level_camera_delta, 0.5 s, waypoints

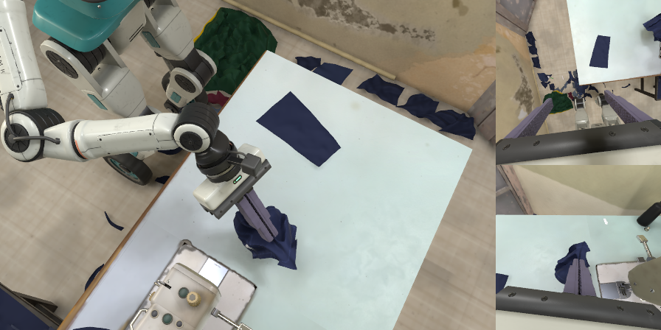R 37 803 215, 45 79 -43, -69 0 -73, 3. L 84 566 701, 0 100 0, -52 0 -86, 128. Camera 1677, 0 92 40, 100 0 0

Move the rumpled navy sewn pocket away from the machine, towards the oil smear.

R503495503500500500501 L500500500
